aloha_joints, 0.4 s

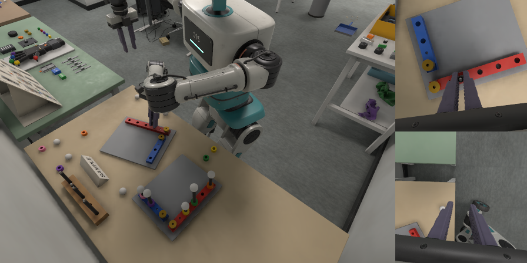R joints 78 92 -62 126 -80 102 112, 308 -400 227, 0 0 -100, -97 -23 0, 35. L joints 90 -5 -111 103 -106 84 -37, 353 -33 52, 26 16 -95, 53 -85 0, 10. Torso joints 346. Base. Camera 489 645 804, -30 -56 -77, -88 47 0
[1.574, -0.080, -1.935, 1.801, -1.847, 1.458, -0.638, 0.08, 1.359, 1.611, -1.089, 2.203, -1.404, 1.784, 1.951, 0.28, 0.346, 0.000, 0.000, 0.000]

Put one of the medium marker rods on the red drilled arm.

[1.573, -0.079, -1.936, 1.801, -1.849, 1.456, -0.637, 0.21, 1.360, 1.611, -1.089, 2.203, -1.403, 1.785, 1.951, 0.28, 0.346, 0.000, 0.000, 0.000]
